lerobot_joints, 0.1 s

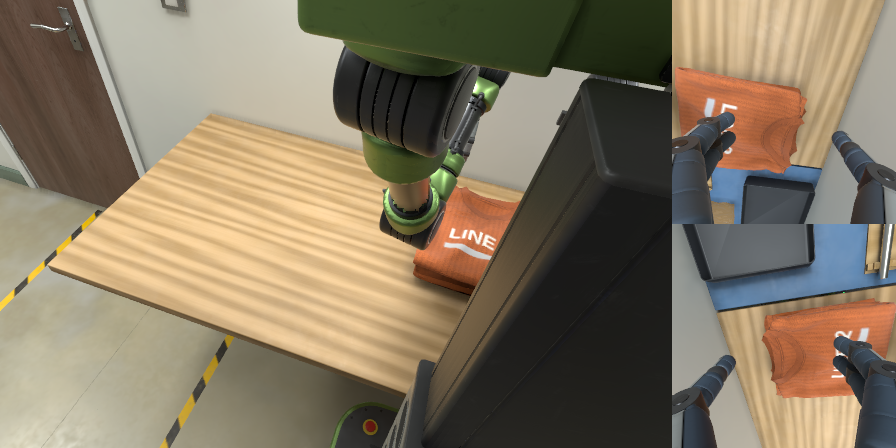R joints -13 21 108 -12 -89 -166, 604 -122 259, 1 0 -100, -100 8 -1, 107, tips 0 -63 145, 12 61 147, -12 62 147. L joints -14 22 106 -11 -89 -166, 608 112 260, 1 0 -100, 100 6 1, 107, tips 0 63 146, 12 -61 147, -12 -61 147. Torso joints 696. Base. Camera -321 181 843, 67 17 -72, 30 -95 6
{"right_j1.pos": -13.2, "right_j2.pos": 20.7, "right_j3.pos": 107.6, "right_j4.pos": -11.5, "right_j5.pos": -89.1, "right_j6.pos": -166.4, "right_grip.pos": 85, "right_thumb_x.pos": 0.0, "right_thumb_y.pos": -62.9, "right_thumb_z.pos": 145.3, "right_index_x.pos": 11.5, "right_index_y.pos": 61.5, "right_index_z.pos": 146.5, "right_middle_x.pos": -11.5, "right_middle_y.pos": 61.7, "right_middle_z.pos": 146.6, "left_j1.pos": -14.0, "left_j2.pos": 21.5, "left_j3.pos": 106.4, "left_j4.pos": -10.9, "left_j5.pos": -88.6, "left_j6.pos": -166.4, "left_grip.pos": 85, "left_thumb_x.pos": 0.0, "left_thumb_y.pos": 62.5, "left_thumb_z.pos": 145.7, "left_index_x.pos": 11.5, "left_index_y.pos": -61.1, "left_index_z.pos": 147.1, "left_middle_x.pos": -11.5, "left_middle_y.pos": -61.2, "left_middle_z.pos": 146.9, "t1.pos": 695.9, "forward.pos": 0.0, "left.pos": 0.0, "turn_left.pos": 0.0}

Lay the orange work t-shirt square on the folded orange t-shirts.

{"right_j1.pos": -13.6, "right_j2.pos": 18.3, "right_j3.pos": 113.8, "right_j4.pos": -12.1, "right_j5.pos": -91.5, "right_j6.pos": -166.8, "right_grip.pos": 92, "right_thumb_x.pos": 0.0, "right_thumb_y.pos": -66.6, "right_thumb_z.pos": 145.7, "right_index_x.pos": 11.5, "right_index_y.pos": 66.4, "right_index_z.pos": 146.5, "right_middle_x.pos": -11.5, "right_middle_y.pos": 65.4, "right_middle_z.pos": 147.1, "left_j1.pos": -14.1, "left_j2.pos": 19.3, "left_j3.pos": 112.4, "left_j4.pos": -11.4, "left_j5.pos": -91.3, "left_j6.pos": -167.2, "left_grip.pos": 91, "left_thumb_x.pos": 0.0, "left_thumb_y.pos": 67.5, "left_thumb_z.pos": 145.7, "left_index_x.pos": 11.5, "left_index_y.pos": -66.2, "left_index_z.pos": 147.1, "left_middle_x.pos": -11.5, "left_middle_y.pos": -66.2, "left_middle_z.pos": 147.0, "t1.pos": 695.9, "forward.pos": 0.1, "left.pos": 0.0, "turn_left.pos": 0.0}
